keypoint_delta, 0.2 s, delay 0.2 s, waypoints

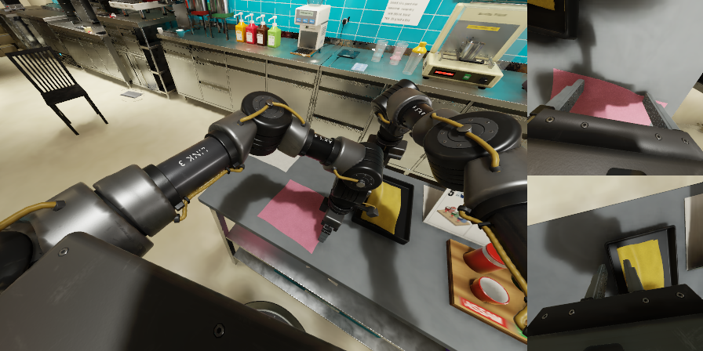R 426 495 488, 21 97 9, 84 -13 -53, 30. L 214 572 282, -1 100 0, -53 -1 -85, 105. Base. Head 20 49. Camera 593, 0 75 66, 100 0 0

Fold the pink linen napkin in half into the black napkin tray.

R481499497485501499491503493 L485485501490500515510500481 B500500500
